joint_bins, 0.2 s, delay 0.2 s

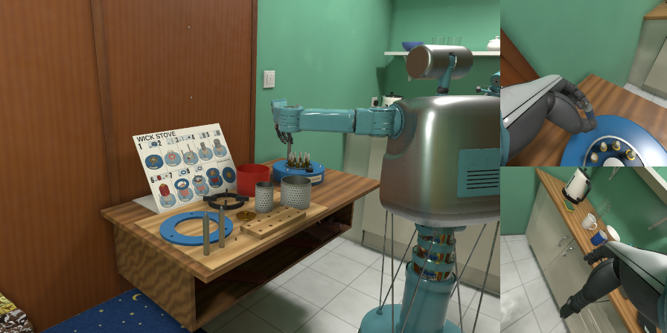R joints 72 99 -38 113 78 -84 44, 424 -521 284, 0 0 -100, 88 -48 0, 96, tips 15 -12 123, 21 106 124, 4 106 125. L joints 96 68 -84 81 97 -54 31, 603 387 164, -3 -46 -89, -98 -17 12, 33, tips 15 -23 124, 21 -71 125, 4 -71 125. Torso joints 244. Base. Camera -1010 933 538, 94 -21 -29, -21 -98 2

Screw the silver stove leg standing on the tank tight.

128 128 128 128 128 128 128 255 128 128 128 128 128 128 128 128 128 119 138 128 159 59 130 224 69 128 124 128 128 131 128 128 131 128 128 128 128 128
